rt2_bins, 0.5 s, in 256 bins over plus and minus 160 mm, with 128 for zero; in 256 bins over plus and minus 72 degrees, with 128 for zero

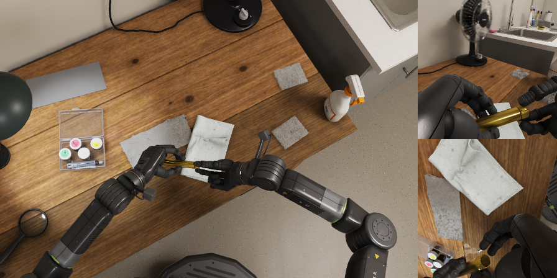R 410 195 174, -10 98 -19, 7 -19 -98, 30, tips 15 24 124, 24 69 125, 6 69 125, -10 40 66, -21 39 59. L 404 254 164, 28 -67 -69, -96 -16 -24, 12, tips 14 -32 124, 23 -61 125, 6 -58 126, -10 -43 56, -22 -42 50. Camera 78 187 1426, 32 0 -95, 27 -96 8

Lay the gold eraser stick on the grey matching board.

0 127 128 129 128 39 147 173 128 128 128 128 128 128 128 128 128 128 128 128 128 128 128 128 128 128 128 128 128 255 128 128 128 128 128 128 128 128 128 128 128 128 128 128 128
